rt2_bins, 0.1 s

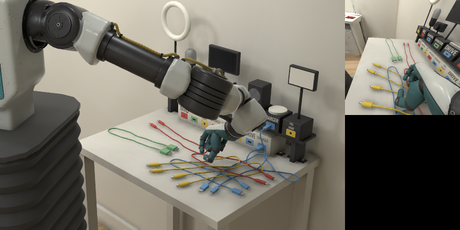R 311 -435 49, -19 38 -90, 88 47 1, 14, tips 17 26 106, 17 68 108, 6 43 74, -10 40 66, -21 39 60. Base. Camera -1067 -713 809, 88 24 -41, 26 -96 1

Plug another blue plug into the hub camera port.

0 123 125 127 128 128 140 217 128 128 128 128 128 128 128 128 128 128 128 128 128 128 128 128 128 128
